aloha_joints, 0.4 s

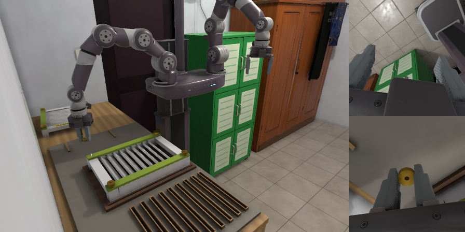R joints 97 45 24 83 0 27 -67, 4 -614 102, 0 1 -100, 50 87 0, 24. L joints 5 -12 24 117 0 51 -50, 326 209 354, 0 0 -100, -71 -70 0, 94. Torso joints 854. Base. Camera 982 -780 592, -75 53 -39, 58 81 -2
[0.084, -0.208, 0.422, 2.036, 0.004, 0.893, -0.877, 1.00, 1.700, 0.791, 0.423, 1.452, -0.005, 0.479, -1.176, 0.26, 0.854, 0.000, 0.000, 0.000]

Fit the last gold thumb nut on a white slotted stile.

[0.085, -0.208, 0.422, 2.036, 0.004, 0.893, -0.878, 1.00, 1.575, 0.758, 0.417, 1.462, 0.003, 0.506, -1.851, 0.00, 0.854, 0.000, 0.000, 0.000]
